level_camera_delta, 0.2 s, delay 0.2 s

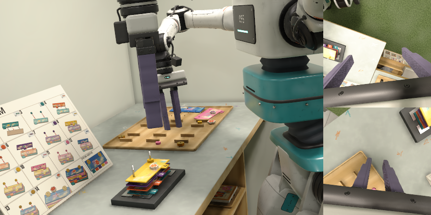R -6 364 1261, 7 99 -15, -91 0 -41, 30. L -37 172 704, 0 100 0, 8 0 -100, 128. Base. Camera 462, -3 23 97, 99 11 0

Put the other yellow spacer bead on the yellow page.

R533515596501526500500 L500500500500500500500 B500500500
